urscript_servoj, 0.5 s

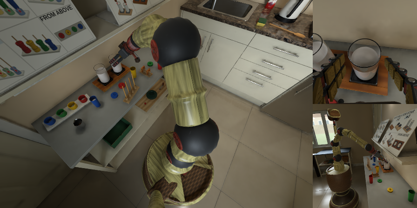R joints 19 1 36 85 58 35 -86, 732 -99 131, 66 28 -70, 40 -91 1, 83. Torso joints 28. Base. Camera 30 145 685, 40 -34 -85, -65 -76 0
servoj([0.3324, 0.0223, 0.6307, 1.4856, 1.0128, 0.6059, -1.4995])
rq_move(95)
set_torso([0.028])
set_base([0.000, 0.000, 0.0000])

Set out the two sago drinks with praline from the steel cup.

servoj([0.5195, -0.1999, 0.7952, 1.6103, 1.2732, 0.6787, -1.8212])
rq_move(141)
